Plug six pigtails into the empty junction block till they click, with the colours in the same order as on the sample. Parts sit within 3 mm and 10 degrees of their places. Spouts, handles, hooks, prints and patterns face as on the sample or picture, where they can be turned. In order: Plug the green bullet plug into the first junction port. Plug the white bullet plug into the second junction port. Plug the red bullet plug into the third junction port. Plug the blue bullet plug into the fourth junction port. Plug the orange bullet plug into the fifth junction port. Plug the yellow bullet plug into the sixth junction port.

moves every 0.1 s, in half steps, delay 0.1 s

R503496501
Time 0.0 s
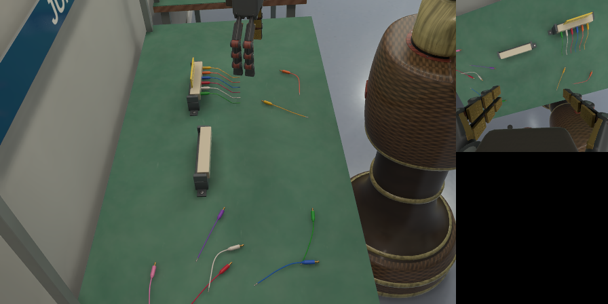C547 R504644457500600500526500597132e592525488

B499503500
B498510500
B495520500
B493529500
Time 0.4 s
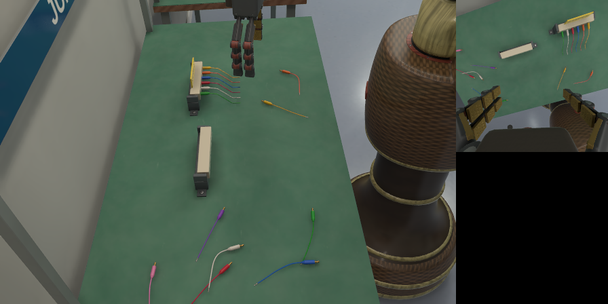C547 R504643455500600500526500596132e592525486

B491537500
B490543500
B488546500
B488546500
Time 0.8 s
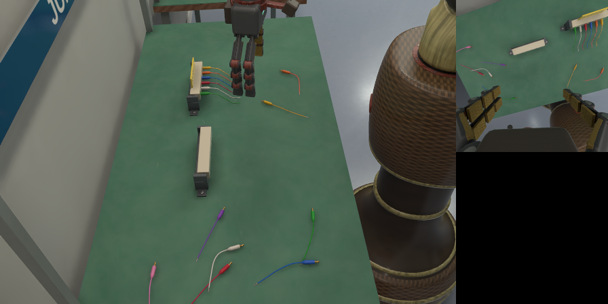C547 R504644437500600500526500596132e591525471

B489545500
B490541501
B491535501
B493527500
